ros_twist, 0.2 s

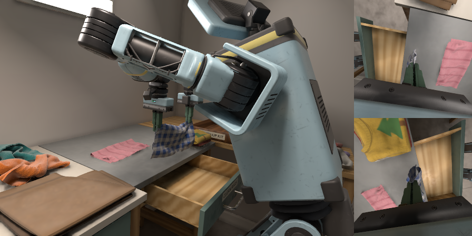R 383 -95 983, -1 1 -100, -100 1 1, 2. L 381 136 980, 0 0 -100, 100 0 0, 3. Base. Camera -157 792 1192, 55 -81 -19, -82 -57 7

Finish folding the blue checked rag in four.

right_twist: {linear: {x: -0.045, y: 0.008, z: -0.024}, angular: {x: 0.00, y: 0.00, z: 0.00}}
right_gripper: {position: 0.003}
left_twist: {linear: {x: -0.043, y: 0.013, z: -0.033}, angular: {x: 0.00, y: 0.00, z: 0.00}}
left_gripper: {position: 0.003}
cmd_vel: {linear: {x: 0.000, y: 0.000}, angular: {z: 0.00}}
